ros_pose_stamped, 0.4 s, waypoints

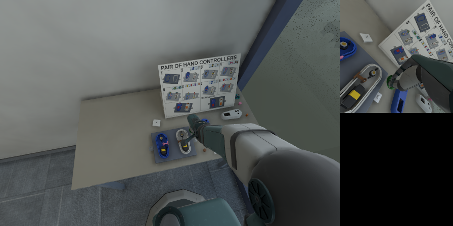R 132 510 71, 10 0 -99, 3 100 0, 1, tips 16 36 125, 16 60 126, 7 44 67. Base. Head 77 60. Camera -45 238 764, 11 48 -87, 98 -22 0
pose: {position: {x: 0.1321, y: 0.5098, z: 0.0709}, orientation: {x: 0.012, y: 0.999, z: -0.001, w: 0.051}}
gripper: {position: 0.0013}
thumb: {thumb_x: 0.0161, thumb_y: 0.0357, thumb_z: 0.1249}
index: {index_x: 0.0160, index_y: 0.0596, index_z: 0.1259}
middle: {middle_x: 0.0067, middle_y: 0.0444, middle_z: 0.0674}
base: {forward: 0.0000, left: 0.0000, turn_left: 0.000}
head: {pan: 1.349, tilt: 1.051}

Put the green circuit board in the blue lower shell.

pose: {position: {x: 0.1317, y: 0.5100, z: 0.0713}, orientation: {x: 0.012, y: 0.999, z: -0.002, w: 0.050}}
gripper: {position: 0.0000}
thumb: {thumb_x: 0.0169, thumb_y: 0.0416, thumb_z: 0.1234}
index: {index_x: 0.0165, index_y: 0.0544, index_z: 0.1239}
middle: {middle_x: 0.0067, middle_y: 0.0444, middle_z: 0.0673}
base: {forward: -0.0247, left: 0.0000, turn_left: 0.000}
